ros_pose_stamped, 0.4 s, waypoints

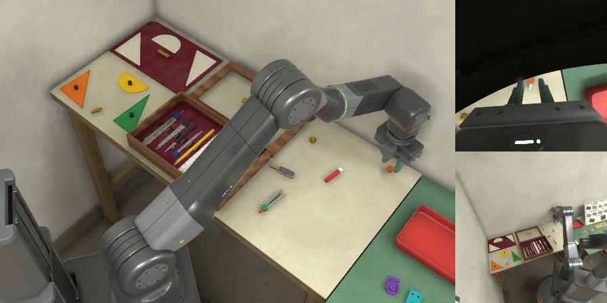R 731 165 35, 11 4 -99, 39 -92 0, 30. Base. Camera 109 -518 1148, 16 59 -79, 97 -25 0
pose: {position: {x: 0.7314, y: 0.1652, z: 0.0347}, orientation: {x: -0.979, y: -0.198, z: -0.056, w: 0.009}}
gripper: {position: 0.0297}
base: {forward: 0.0000, left: 0.0000, turn_left: 0.000}

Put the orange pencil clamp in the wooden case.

pose: {position: {x: 0.7327, y: 0.1671, z: 0.0202}, orientation: {x: -0.992, y: -0.113, z: -0.059, w: 0.002}}
base: {forward: -0.0002, left: 0.0001, turn_left: 0.000}
